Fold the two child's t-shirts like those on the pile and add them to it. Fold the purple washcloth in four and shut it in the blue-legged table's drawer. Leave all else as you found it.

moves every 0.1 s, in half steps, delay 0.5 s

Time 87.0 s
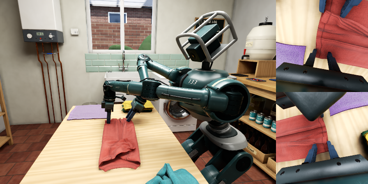C516 R483609478446584492485500599030e508527548 L456611473493600499516501401031e513549421

R500504493 L500506493
R501504495499500498496 L500506493499500498497
R501504495 L500504493
R502506492 L500504493
L499504491
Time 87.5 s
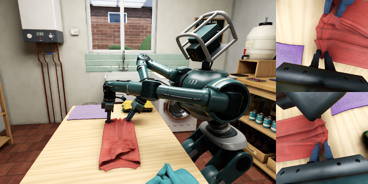C516 R483609476445583492485500599011e507526546 L456611471493600499516501401013e512548418

R501504495 L500504493
L500506496
hold
hold
R501506497
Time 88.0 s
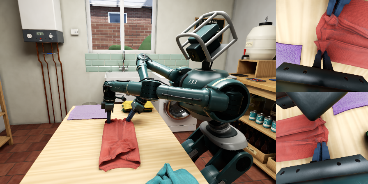C516 R483609475446584492485500599004e507526544 L456611470493600499516500401008e512548417

R501496495 L500496496
R500482493 L500480493499500498500
R500464488500500500495 L500462488500500496500
R502448483 L501446486501500495500
R504442475e514460485 L502440476500500493500
R505440469 L503436468502500492500
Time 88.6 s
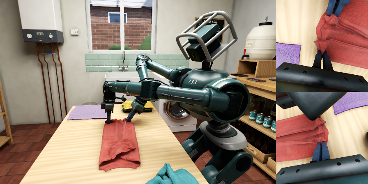C516 R484609474446584492485500599004e507526544 L456611469493600499516500401008e512548416

R504440463504500500500 L504438463506500494500e501464462
R504444456510502501500 L505442458511502498500e503462438
R506452450511504503500 L504450451513502502500e505468425
R507460448511504503500 L505456449513500502500
R504466451510502501500 L507464452512500500500
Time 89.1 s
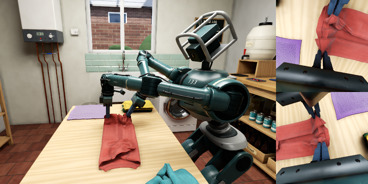C516 R484597469446584492485500599003e509520542 L457599465498600500516500401008e512543414

R504476459507502500500 L505474458510500501500
R503486473505502501500 L504484470507500500500
R502494487
hold
hold
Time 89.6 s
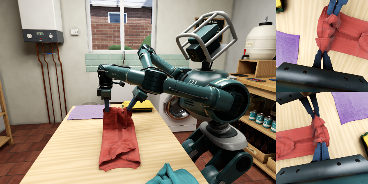C516 R486583456445584501487491599003e511510525 L458584451498599511515511402008e514534394

hold
hold
hold
hold
B500501500
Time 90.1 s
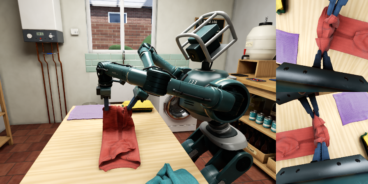C516 R487582452445583503488488599003e511509520 L459582448498599514515514402008e515533389

B500505500
B500511500
B499518500
B499523500
B499528499
B500532499
B500534500
B499535500
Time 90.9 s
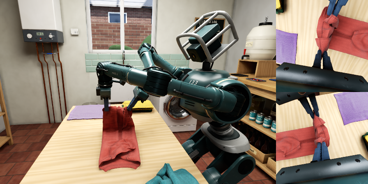C516 R487582448445583503488489599003e512509516 L459582444498599514515514402008e515534385

B499536499
B499535499
B499533500
B499530500
B500526500
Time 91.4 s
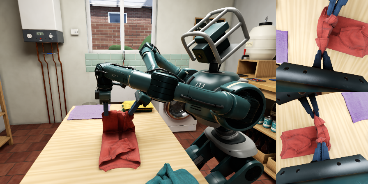C516 R490582431445583503488488599003e514509500 L462582427498599514515514402008e518534369

B500521499
B500516500
B500511500
hold
hold
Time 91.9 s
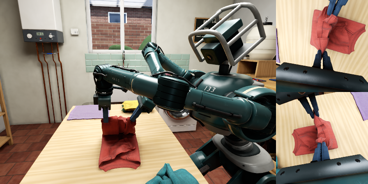C516 R493582414445583503489488599003e517509483 L464582410498599514515514402008e520534352

hold
hold
hold
hold
hold
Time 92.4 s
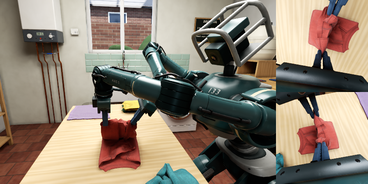C516 R493582410445583503489488599003e518509478 L465582405498599514515514402008e521534347

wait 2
R501504490504502500500 L501504490504500500500
R502510480510502501500 L501510478512500500500
R504518467514504501500 L502516467516500500500
R505524465517506502500 L504520463519500501500
R506530462520506502500 L506528462523500500500
R505534460520506502500 L505534460525500499500
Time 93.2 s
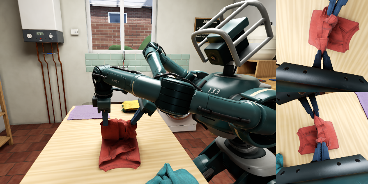C516 R493582410445583504489488599003e518509477 L465582405498599514515514402008e521534346

R505538460520506502500 L503538461525500499500
R503542466517504502500 L505540465524500502500e523538440
R505544469516504500500 L505542469523500503500
R503542473514504501500 L505544472518500503500
R502538480510504501500e500540456 L502538480515500503500
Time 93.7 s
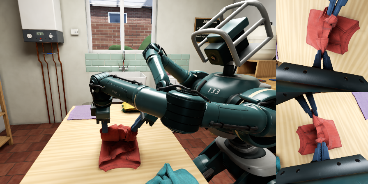C516 R495588401444581519493473596003e517512456 L466588396497595531515531406008e524542329

R503530485507502500500e490544475 L501530486513500502500
R500516493 L500516493
R499506498503500501500
hold
hold
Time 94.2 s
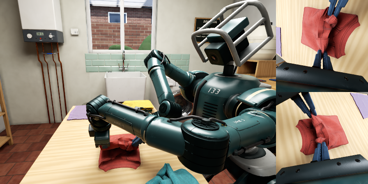C516 R496598393445577532498460592003e519520441 L467598388496588548514548413007e529551317

hold
R501502497 L500504500
R501506495497500499500 L501508497
R502508492 L501510497497500499500
R502508492496498500510 L500510496495500499497
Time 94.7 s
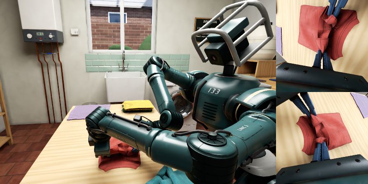C516 R496602391445575536499456590003e518526437 L467602386495585552514553416007e531554314

R501506490496498500504 L501508495495500499500
R501504490493498500506 L502506492493500500505
R502502487490498499500 L501502490490500499500
R501500490488496500510 L499500491487500498511
R501500490488496500500 L501500490485500497500
R503500489487496498507 L502500487485500497508
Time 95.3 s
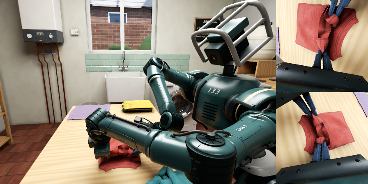C516 R496604389445576533498459591006e517527437 L467604385495587550514550415006e531555315

R503500485486496499500 L503500485483500498500
R503500482484494500500 L502500480483500498500
R504502475483494498500 L505502472480500498500e499478505
R503504466482494497503 L506504462478500499504e501476502
R506506459480494498500 L507504457477500500500
